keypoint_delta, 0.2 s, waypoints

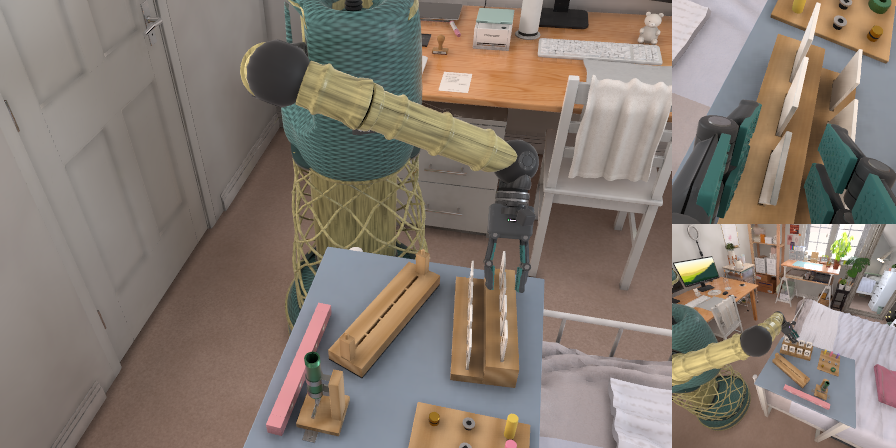R 284 877 850, -12 76 -63, -98 0 18, 44. Camera 1839, -3 64 76, 100 5 0

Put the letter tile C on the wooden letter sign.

R500500500461500507539500493
